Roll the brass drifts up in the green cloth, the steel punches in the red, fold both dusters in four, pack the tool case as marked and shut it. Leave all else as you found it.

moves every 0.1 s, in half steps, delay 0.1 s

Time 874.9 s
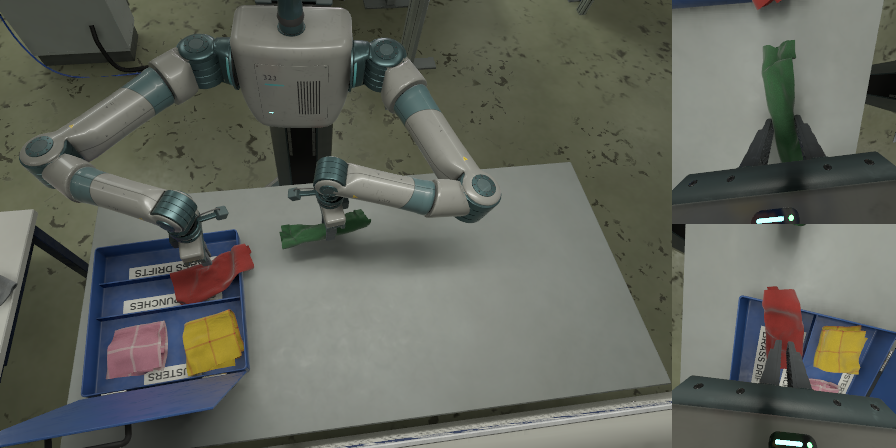C563 R424760347500600500525500403010e348701384 L504760371500600500475500597039e588708371

hold
hold
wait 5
B500499500
B501498499
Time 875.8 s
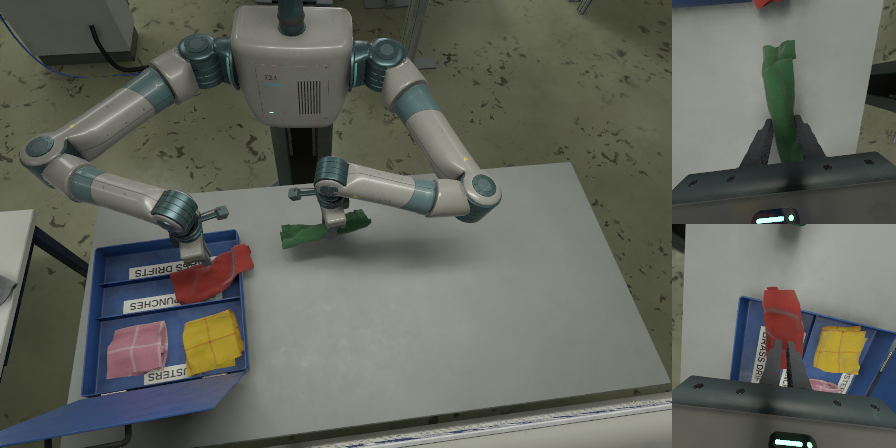C563 R425760348500600500525500403010e348701384 L504760371500600500475500597039e588708371

B501497499
B501495499
B502494499
B502493499
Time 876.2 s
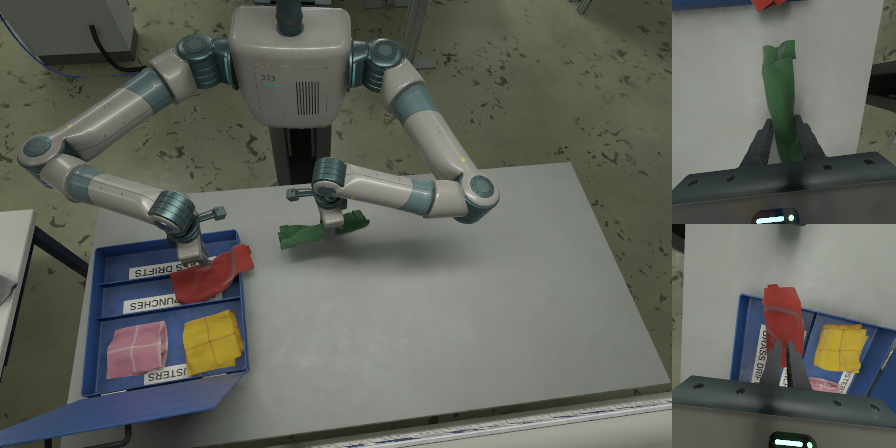C563 R423760347500600500525500403010e346701384 L502760371500600500475500597039e586708370

B502492499
B503491498
B504490498
B503489498
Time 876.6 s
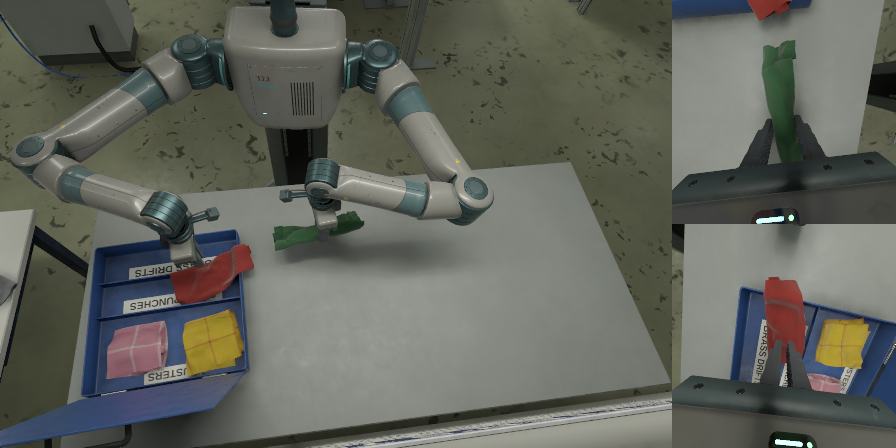C563 R418760346500600500524500403010e342701383 L498760369500600500476500597039e581708368

B503488498
B504487497
B504486497
B504486497
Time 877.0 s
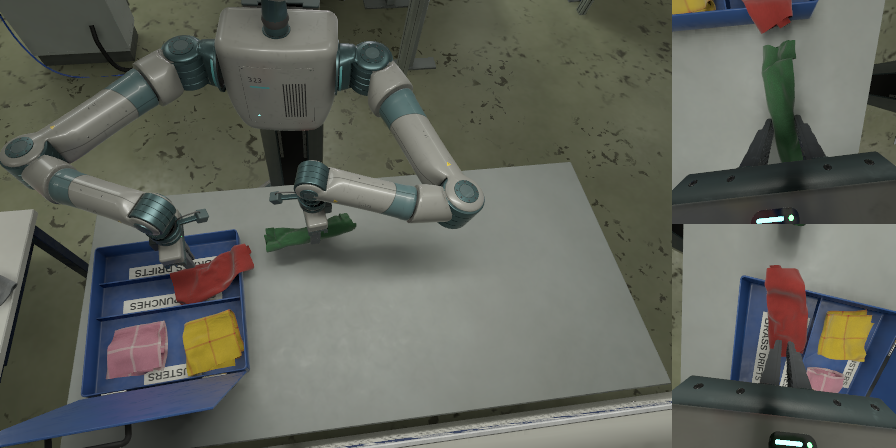C563 R412760345500600500524500403010e336701383 L492760368500600500476500597039e575708366

B505485498
B505485497
B505484497
B505484497
